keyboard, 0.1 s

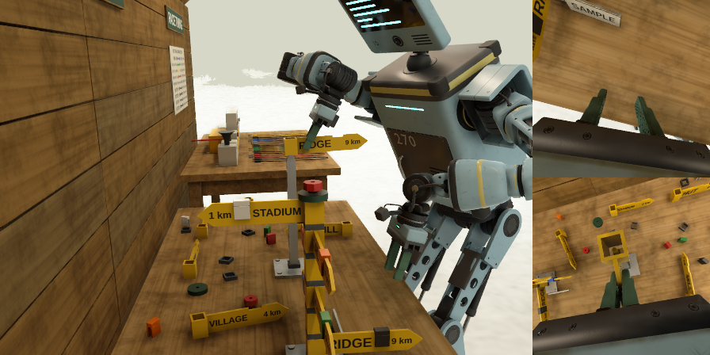R 105 235 1356, -46 89 -2, -4 0 100, 5. L 287 498 1083, -29 96 -3, -12 -1 99, 47. Base. Camera 610, -1 23 97, 100 4 0

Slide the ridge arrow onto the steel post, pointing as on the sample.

R> d1 f16 x5
